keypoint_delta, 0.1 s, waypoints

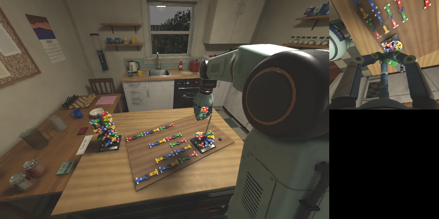R 187 369 464, 0 100 1, 59 -1 81, 14, tips 0 -14 146, 13 8 146, -14 8 146. Base. Head -25 35. Camera 1573, 0 57 82, 100 0 0

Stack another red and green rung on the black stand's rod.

R562500509512500507492500488t500515492i483489489m516490490 B500500500 E501500
